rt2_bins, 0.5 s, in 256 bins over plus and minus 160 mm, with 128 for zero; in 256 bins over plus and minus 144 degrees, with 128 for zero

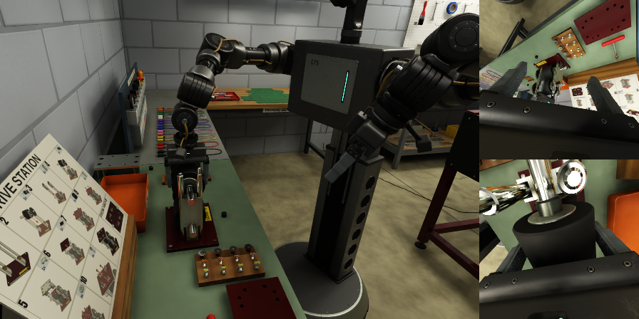R 627 -65 934, 0 0 -100, 94 -35 0, 99. L 455 332 1122, 19 -43 -88, 92 40 0, 100. Camera 951 666 1394, -52 -74 -43, -83 56 4

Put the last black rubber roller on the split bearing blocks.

0 128 128 116 128 128 128 56 128 128 128 128 128 128 24
